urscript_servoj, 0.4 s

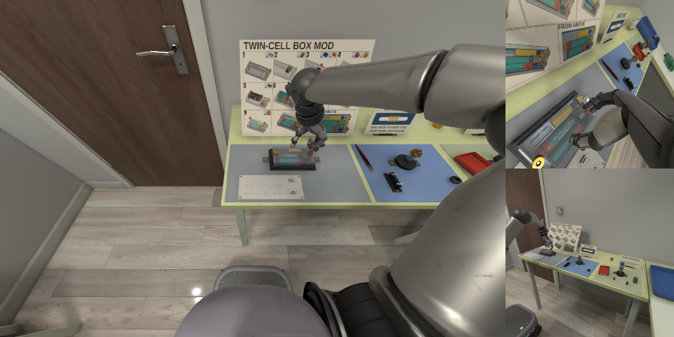R joints 147 23 31 100 -56 -76 129, 483 -150 72, -1 29 -96, 6 -95 -29, 51, tips 12 9 104, 20 72 105, 5 72 105, -8 34 55. Torso joints 597. Base. Camera 123 0 457, 58 1 -82, 1 -100 0
servoj([2.5614, 0.4077, 0.5424, 1.7442, -0.9834, -1.3308, 2.2454])
rq_move(95)
set_thumb([0.012, 0.009, 0.104])
set_index([0.020, 0.072, 0.105])
set_middle([0.005, 0.072, 0.105])
set_ring([-0.008, 0.034, 0.055])
set_torso([0.597])
set_base([0.000, 0.000, 0.0000])

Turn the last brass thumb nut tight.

servoj([2.6933, 0.7022, 0.5289, 2.0507, -1.3770, -1.0892, 1.4955])
rq_move(173)
set_thumb([0.013, 0.019, 0.105])
set_index([0.020, 0.062, 0.106])
set_middle([0.005, 0.062, 0.105])
set_ring([-0.008, 0.033, 0.055])
